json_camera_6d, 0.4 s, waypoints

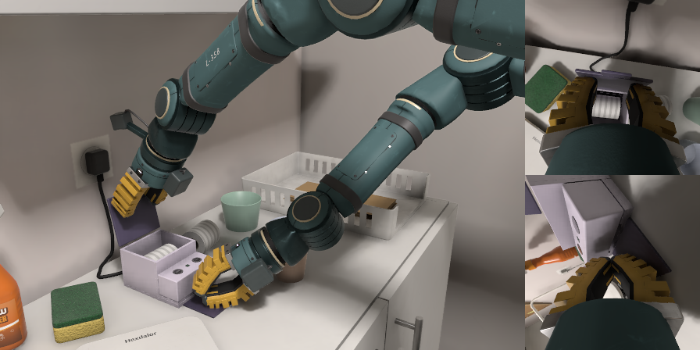R -85 174 729, -84 54 9, 54 78 32, 0. L -198 40 779, -47 68 56, 55 -27 79, 39. Camera 422, 0 -95 -32
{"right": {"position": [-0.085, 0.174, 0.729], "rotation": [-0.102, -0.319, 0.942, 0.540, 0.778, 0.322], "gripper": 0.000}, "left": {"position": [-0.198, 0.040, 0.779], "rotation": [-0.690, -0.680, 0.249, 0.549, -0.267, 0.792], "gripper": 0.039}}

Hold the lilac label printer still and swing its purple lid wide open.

{"right": {"position": [-0.084, 0.179, 0.730], "rotation": [-0.108, -0.318, 0.942, 0.555, 0.767, 0.322], "gripper": 0.000}, "left": {"position": [-0.200, 0.041, 0.780], "rotation": [-0.689, -0.681, 0.248, 0.549, -0.268, 0.792], "gripper": 0.038}}
